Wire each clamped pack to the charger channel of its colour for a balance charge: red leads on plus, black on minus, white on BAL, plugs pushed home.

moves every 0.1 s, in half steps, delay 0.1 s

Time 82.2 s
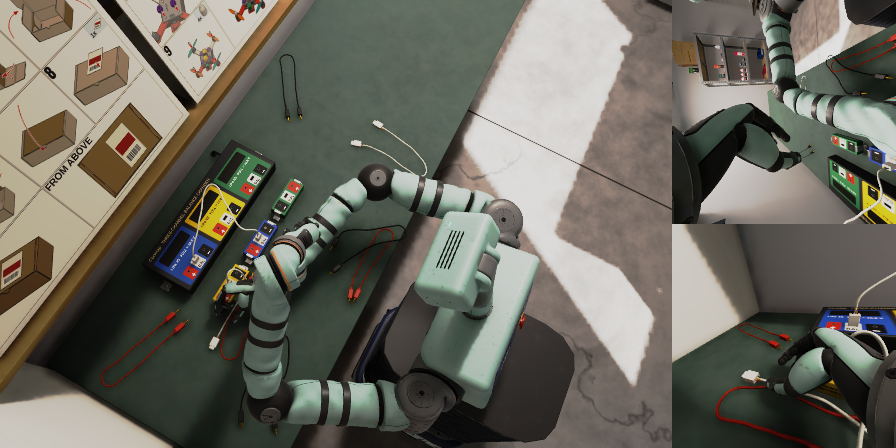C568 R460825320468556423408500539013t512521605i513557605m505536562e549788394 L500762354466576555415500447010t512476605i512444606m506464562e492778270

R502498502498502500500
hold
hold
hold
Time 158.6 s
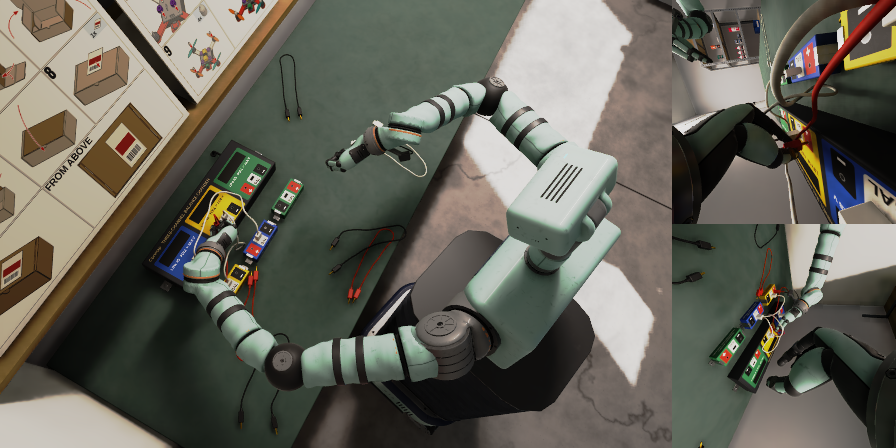C568 R522782407453577544432500427010t512523605i513556606m506536562e616765445 L452816376457564564420508440001t512470604i513451606m505462553e500769285

L500504498
L500506498
L502506498t502489496i502512496
L502508498498500500500
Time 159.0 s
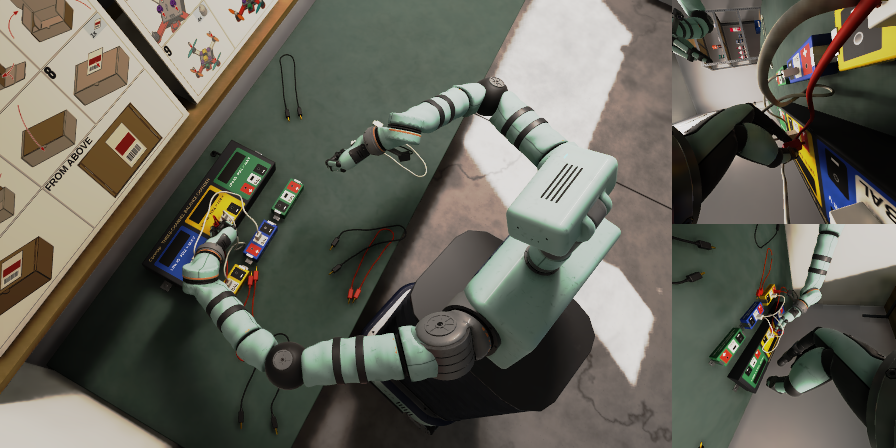C568 R522782407453577544432500427010t512523605i513556606m506536562e616765445 L452818375458564565420508440001t512470604i513450606m505462553e500770285

L500510498t502490497i502511497
L498510498i502511496
hold
L500508500
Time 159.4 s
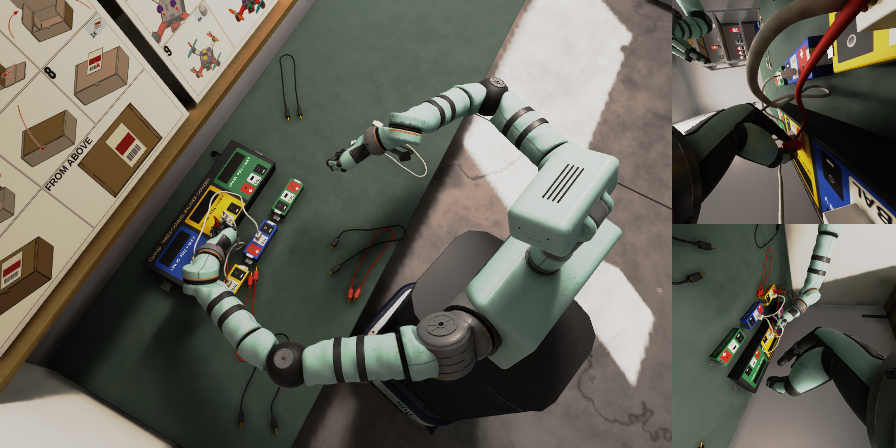C568 R522782408453577544432500427010t512523605i513556606m506536562e616765445 L452818375458564564420508440000t511469604i513449606m505462553e500770286

hold
hold
L502500498496500498500t502490497i502513496
L500498498492500498500t503486495i503517494
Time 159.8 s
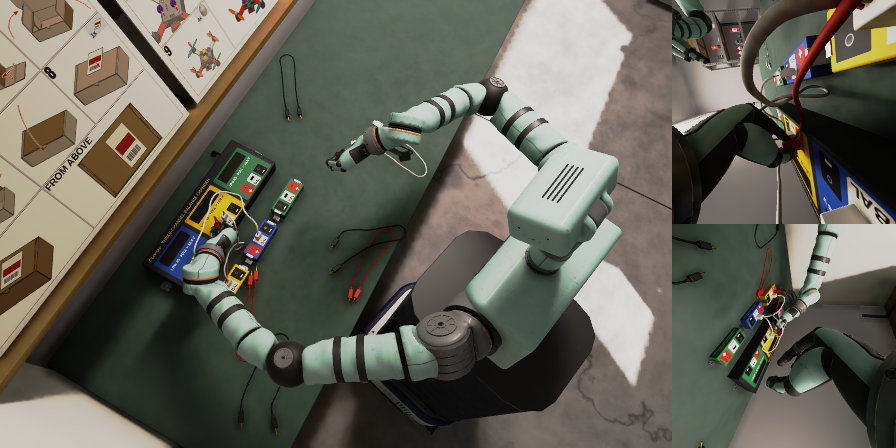C568 R522782407453577544432500427010t512523605i513556606m506536562e616765445 L452819375459565564420508440001t511469604i513449606m505462553e500770286

L498504498496496496500
L498510498502492492500
L496516496506490492500
L494520496504490492500
